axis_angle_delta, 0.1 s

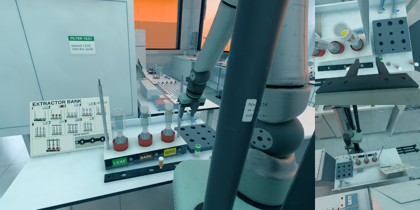R 396 128 255, 36 10 -93, 25 -97 0, 49. Base. Camera -281 272 569, 93 0 -36, 0 -100 1

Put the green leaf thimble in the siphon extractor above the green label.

position: 0.4 -3.2 -4.9; rotation: -0.24 0.97 -0.05 5.4
